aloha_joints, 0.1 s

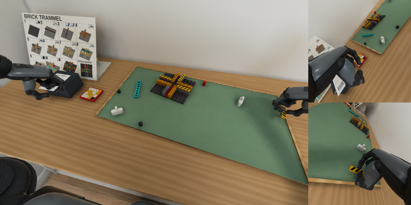R joints 30 70 -14 88 102 -81 -49, 579 -395 42, 0 0 -100, 47 88 0, 3, tips 17 31 108, 25 57 109, 6 43 71, -13 40 63. L joints 60 143 -69 128 142 -44 -38, 380 458 124, 0 0 -100, -90 44 0, 7, tips 17 -30 108, 25 -63 109, 6 -43 75, -13 -40 66. Torso joints 504. Base. Camera 127 19 458, 66 17 -73, 24 -97 0
[1.048, 2.499, -1.207, 2.235, 2.473, -0.768, -0.671, 0.07, 0.017, -0.030, 0.108, 0.025, -0.063, 0.109, 0.006, -0.043, 0.075, -0.013, -0.040, 0.066, 0.532, 1.225, -0.237, 1.528, 1.773, -1.413, -0.856, 0.03, 0.017, 0.031, 0.108, 0.025, 0.057, 0.109, 0.006, 0.043, 0.071, -0.013, 0.040, 0.063, 0.504, 0.000, 0.000, 0.000]

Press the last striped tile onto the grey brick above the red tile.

[1.047, 2.497, -1.206, 2.235, 2.473, -0.767, -0.669, 0.07, 0.017, -0.029, 0.108, 0.025, -0.063, 0.109, 0.006, -0.043, 0.075, -0.013, -0.040, 0.066, 0.583, 1.203, -0.267, 1.631, 1.740, -1.408, -0.717, 0.00, 0.017, 0.033, 0.107, 0.025, 0.055, 0.108, 0.006, 0.043, 0.071, -0.013, 0.040, 0.063, 0.504, 0.000, 0.000, 0.001]
